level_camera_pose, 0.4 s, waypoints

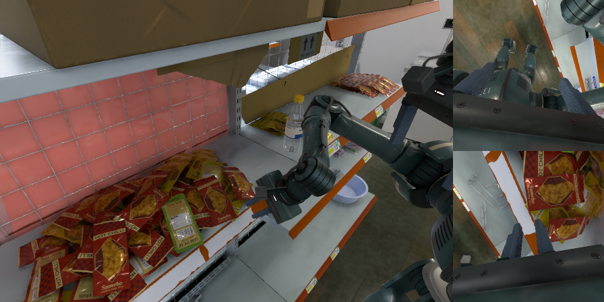R 68 484 453, -51 79 34, -42 -57 70, 22. L 310 228 322, 0 100 0, -8 0 100, 110. Camera 550, -1 55 83, 100 1 0
R517621363449579534458443570022 L578557330500600500492500600110

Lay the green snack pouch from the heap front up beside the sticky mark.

R487632343450566556455425549022 L577557330500600500492500600110
